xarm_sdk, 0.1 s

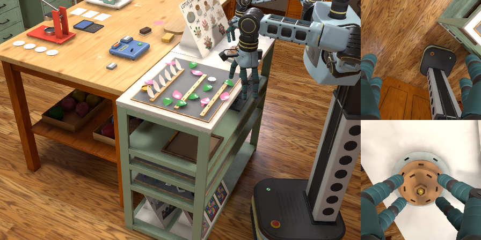R 359 -461 962, 6 5 -100, 74 -68 1, 43, tips 19 -30 131, 19 29 131, -19 29 131, -19 -29 131. L 430 348 1190, 0 0 -100, 24 -97 0, 112, tips 19 66 131, 19 -66 131, -19 -66 131, -19 66 131. Base. Camera 632 1559 1918, 0 -81 -59, -100 -2 3
right.set_servo_cartesian([358.9, -460.8, 961.9, 179.6, -4.3, 47.5])
right.set_gripper_position(327)
right.move_thumb(18.6, -29.9, 131.0)
right.move_index(18.6, 29.3, 131.3)
right.move_middle(-18.6, 29.3, 131.4)
right.move_ring(-18.6, -29.3, 130.8)
left.set_servo_cartesian([430.5, 348.5, 1189.7, 179.8, 0.1, 14.1])
left.set_gripper_position(850)
left.move_thumb(18.6, 66.1, 131.0)
left.move_index(18.6, -66.1, 131.0)
left.move_middle(-18.6, -66.1, 131.0)
left.move_ring(-18.6, 66.1, 131.0)
base.move(0.0, 0.0, 0.0)

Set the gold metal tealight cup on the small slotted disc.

right.set_servo_cartesian([358.9, -460.7, 972.3, 179.7, -4.2, 47.6])
right.set_gripper_position(349)
right.move_thumb(18.6, -30.9, 131.0)
right.move_index(18.6, 31.3, 131.2)
right.move_middle(-18.6, 31.0, 131.3)
right.move_ring(-18.6, -31.0, 130.7)
left.set_servo_cartesian([430.7, 348.3, 1189.8, 179.8, 0.1, 14.1])
base.move(-0.1, 0.0, 0.0)
